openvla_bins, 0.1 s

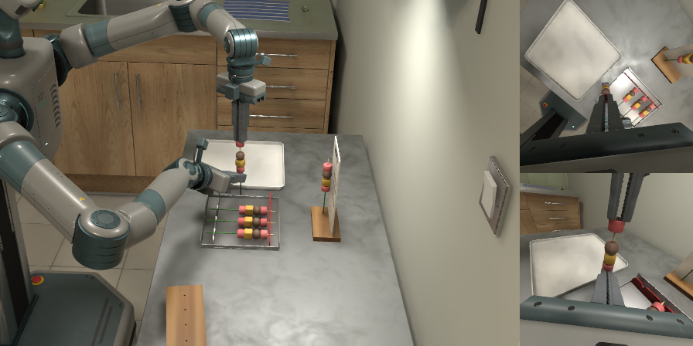R -54 12 1813, 55 2 84, 78 34 -52, 2. L -52 -97 1744, -2 86 50, 79 33 -52, 7. Base. Camera 1005, 3 -86 -51

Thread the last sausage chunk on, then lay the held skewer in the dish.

128 128 128 128 128 128 0 128 129 129 128 128 128 17 128 128 128
